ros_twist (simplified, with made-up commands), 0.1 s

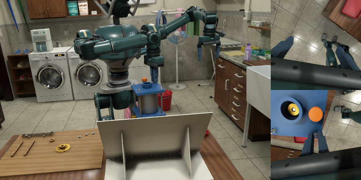R 437 40 1110, 0 1 -100, -99 -14 0, 12. L 395 406 1168, 0 0 -100, 0 -100 0, 110. Base. Camera 1488 -485 1463, -88 35 -33, 39 92 -6

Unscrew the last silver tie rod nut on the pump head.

right_twist: {linear: {x: 0.007, y: 0.004, z: 0.001}, angular: {x: 0.01, y: -0.01, z: 2.15}}
right_gripper: {position: 0.000}
left_twist: {linear: {x: 0.000, y: 0.000, z: 0.000}, angular: {x: 0.00, y: 0.00, z: 0.00}}
left_gripper: {position: 0.110}
cmd_vel: {linear: {x: 0.000, y: 0.000}, angular: {z: 0.00}}
